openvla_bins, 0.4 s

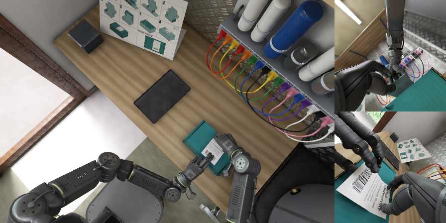R 235 138 965, 10 9 99, -57 -81 14, 36, tips 13 15 105, 20 63 105, 5 64 105, -8 34 56, -18 33 50. L 171 202 938, 64 -57 51, -26 47 84, 28, tips 12 -35 104, 17 -75 106, 4 -76 105, -9 -36 47, -18 -35 43. Base. Camera 1059, 0 -22 -98

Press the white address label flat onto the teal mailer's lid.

122 133 127 128 128 128 108 128 128 128 128 128 128 128 128 128 128 128 128 128 128 128 128 128 128 128 128 128 86 128 128 128 128 128 128 128 128 128 128 128 128 128 128 128 128 128 128
